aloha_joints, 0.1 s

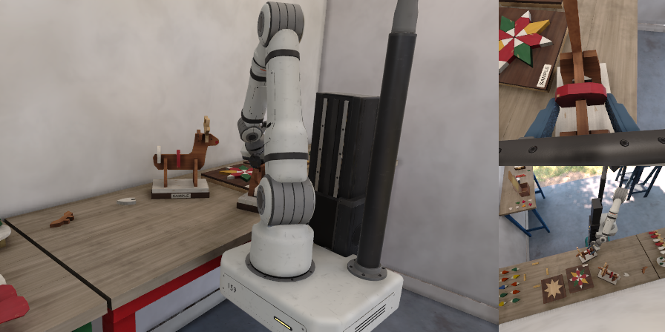R joints 120 13 132 -92 24 122, -263 -378 137, -62 -25 -74, -38 93 0, 62. Torso joints 434. Base. Camera 674 514 490, -67 -70 -26, -73 68 5
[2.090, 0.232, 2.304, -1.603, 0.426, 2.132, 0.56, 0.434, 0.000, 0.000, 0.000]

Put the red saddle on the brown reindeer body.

[2.088, 0.236, 2.300, -1.582, 0.430, 2.115, 0.71, 0.434, 0.000, 0.000, 0.000]
